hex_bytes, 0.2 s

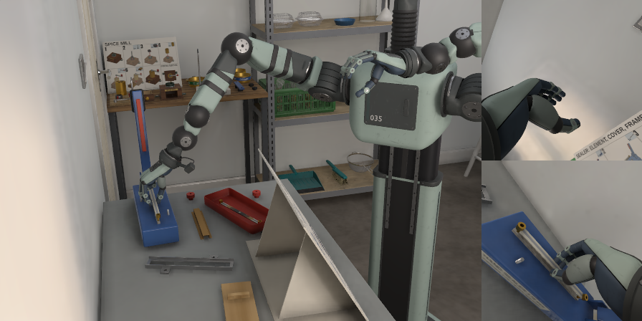R -271 674 1397, -4 100 4, -97 -3 -26, 8, tips 12 29 105, 20 49 105, 5 49 105, -8 36 47. L 235 303 1188, -73 64 -24, 60 77 20, 49, tips 12 -8 104, 17 -70 105, 4 -70 105, -11 -71 102. Base. Camera 755, -1 37 93, 100 4 0

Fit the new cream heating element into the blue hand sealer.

7FB7FB81B805833801FFF8008008008008008008008008008008008008097FF7FE80080080062F800800800800800800800800800800800800800800800
